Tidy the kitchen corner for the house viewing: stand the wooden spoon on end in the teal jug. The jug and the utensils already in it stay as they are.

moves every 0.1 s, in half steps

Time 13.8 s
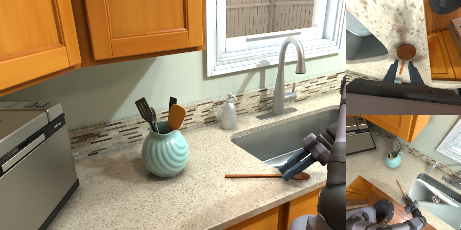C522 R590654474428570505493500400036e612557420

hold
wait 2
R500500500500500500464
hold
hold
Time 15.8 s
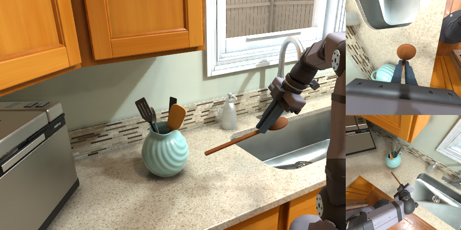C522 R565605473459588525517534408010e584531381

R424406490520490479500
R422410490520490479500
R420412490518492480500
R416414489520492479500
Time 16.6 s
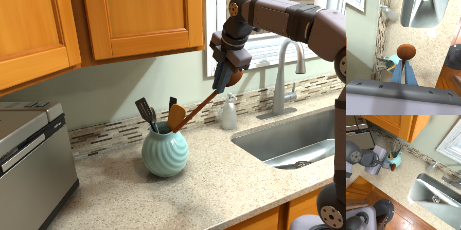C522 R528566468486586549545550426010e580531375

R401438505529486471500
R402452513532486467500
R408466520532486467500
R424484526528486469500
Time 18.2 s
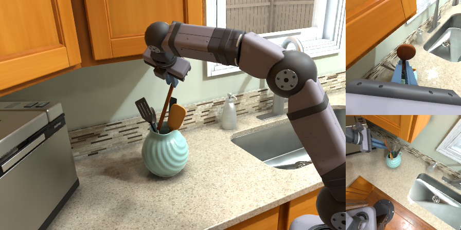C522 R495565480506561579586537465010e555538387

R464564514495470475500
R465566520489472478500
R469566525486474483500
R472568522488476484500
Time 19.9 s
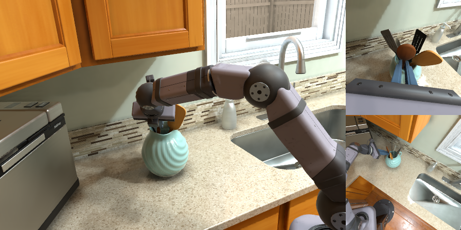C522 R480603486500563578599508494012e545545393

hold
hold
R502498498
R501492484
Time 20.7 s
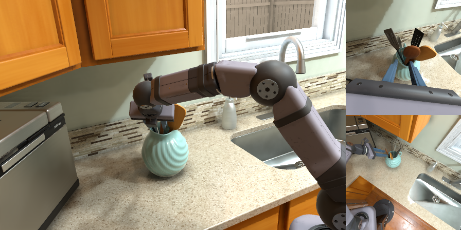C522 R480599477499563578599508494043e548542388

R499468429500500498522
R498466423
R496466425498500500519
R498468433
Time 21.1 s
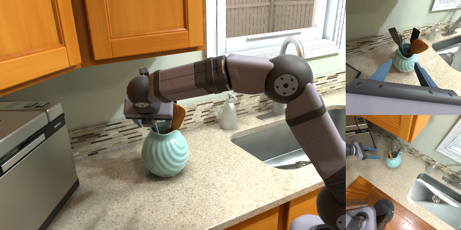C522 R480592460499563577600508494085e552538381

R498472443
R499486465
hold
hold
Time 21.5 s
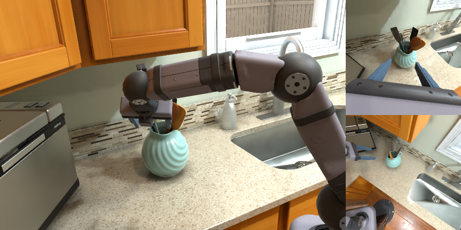C522 R480588452499563577600508494085e553537378

R500500502
hold
hold
hold
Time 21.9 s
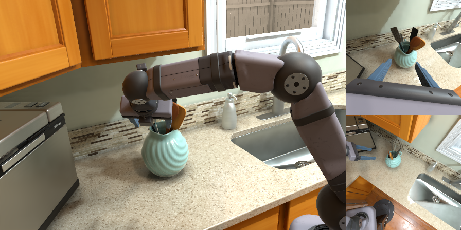C522 R480588452499564577600508494085e553537378

hold
hold
hold
hold
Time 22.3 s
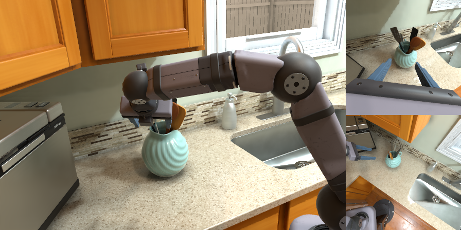C522 R480588452499564577600508494085e553537379

done
